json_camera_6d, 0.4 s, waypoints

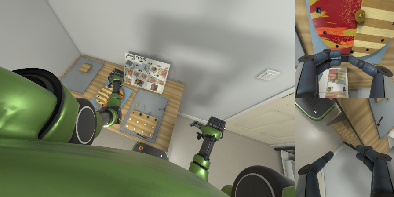R 357 228 839, -25 11 96, -52 -85 -4, 56, tips 0 -37 145, 12 36 147, -12 36 147. L -289 -106 1043, -2 45 89, -89 -41 19, 14, tips 0 16 128, 12 -15 130, -12 -15 130. Base. Camera 1828, 0 -46 -89
{"right": {"position": [0.357, 0.228, 0.839], "rotation": [-0.817, 0.512, -0.266, -0.522, -0.852, -0.039], "gripper": 0.056, "thumb": [0.000, -0.037, 0.145], "index": [0.012, 0.036, 0.147], "middle": [-0.012, 0.036, 0.147]}, "left": {"position": [-0.289, -0.106, 1.043], "rotation": [-0.451, 0.793, -0.410, -0.892, -0.410, 0.188], "gripper": 0.014, "thumb": [0.000, 0.016, 0.128], "index": [0.012, -0.015, 0.130], "middle": [-0.012, -0.015, 0.130]}, "base": [0.000, 0.000, 0.000]}

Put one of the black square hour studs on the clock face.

{"right": {"position": [0.357, 0.228, 0.839], "rotation": [-0.816, 0.513, -0.266, -0.520, -0.853, -0.051], "gripper": 0.055, "thumb": [0.000, -0.037, 0.145], "index": [0.012, 0.036, 0.147], "middle": [-0.012, 0.036, 0.147]}, "left": {"position": [-0.308, -0.116, 1.078], "rotation": [-0.464, 0.789, -0.403, -0.885, -0.430, 0.178], "gripper": 0.000, "thumb": [0.000, 0.013, 0.127], "index": [0.012, -0.011, 0.129], "middle": [-0.012, -0.011, 0.129]}, "base": [0.000, 0.000, 0.001]}
